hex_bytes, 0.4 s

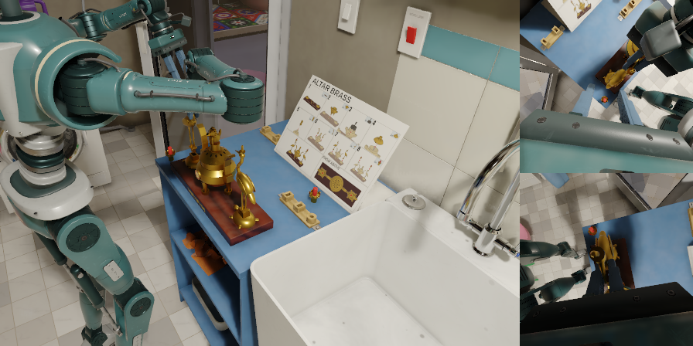R -190 557 1064, -21 92 33, 85 0 53, 9. L -231 466 1149, 35 92 -18, -46 0 -89, 42. Base. Camera 786, 1 59 81, 100 -2 0

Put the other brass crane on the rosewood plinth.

7C1802897800800800FEF8008008008008008009E1800800800
